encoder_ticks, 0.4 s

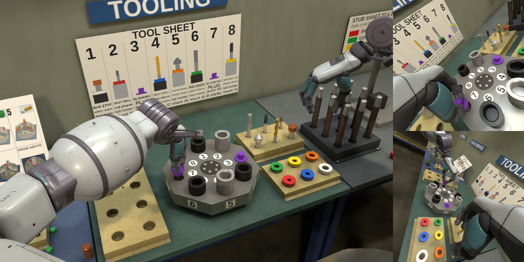R joints 106 68 -74 101 103 -61 -29, 722 -335 244, 0 0 -100, 55 84 0, 45, tips 22 25 153, 34 91 155, 9 91 154. L joints 105 46 -86 103 57 -56 39, 790 112 128, -1 1 -100, -90 43 1, 11, tips 22 -42 153, 34 -73 154, 9 -74 154. Torso joints 426. Base. Camera 63 318 766, 77 -29 -57, -37 -93 -4
3252,2825,1202,3193,3221,1350,1720,45,22,25,153,34,91,155,9,91,154,3243,2568,1066,3216,2702,1406,2491,11,22,-42,153,34,-73,154,9,-74,154,426,0,0,2048

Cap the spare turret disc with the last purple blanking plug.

3251,2826,1202,3193,3223,1351,1718,46,22,25,153,34,91,154,9,91,154,3233,2561,1065,3210,2686,1413,2498,0,23,-57,148,32,-65,151,8,-67,151,426,0,0,2048
